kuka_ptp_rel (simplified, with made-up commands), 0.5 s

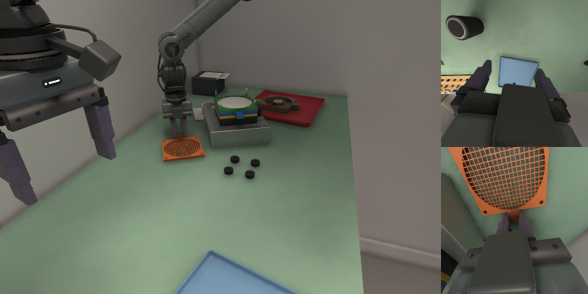R joints 66 6 -117 46 -53 1 1, 525 -113 18, 0 0 -100, 71 71 0, 21. L joints -59 87 42 139 -80 -14 135, 251 390 269, 0 0 -100, 0 -100 0, 94. Torso joints 745. Base. Camera -56 527 453, 47 -73 -50, -84 -54 -2

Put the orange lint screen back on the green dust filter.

R: PTP_REL {A1 10.20, A2 9.67, A3 3.02, A4 21.62, A5 -7.08, A6 -3.59, A7 8.72}
R: GRIP(0.3)
L: PTP_REL {A1 0.16, A2 -0.14, A3 0.22, A4 0.13, A5 -0.37, A6 0.20, A7 0.08}
SET_torso({t1 -1.4})
